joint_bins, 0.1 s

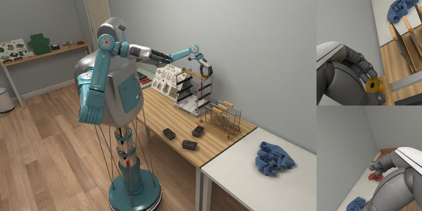R joints 84 52 -22 121 77 -93 103, 419 -196 1549, 35 80 -49, 92 -39 1, 96, tips 15 -12 123, 21 106 124, 4 106 125. L joints 23 56 9 72 66 -76 -30, 461 578 1126, -1 0 -100, -98 18 1, 27, tips 17 -25 124, 23 -67 125, 6 -69 125. Torso joints 494. Base. Camera 803 -1036 1871, -37 77 -52, 92 39 -8

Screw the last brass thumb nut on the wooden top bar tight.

128 128 128 128 128 128 128 255 128 128 128 128 128 128 128 128 128 122 124 128 146 96 125 183 70 128 128 128 128 128 128 128 128 128 128 128 128 128
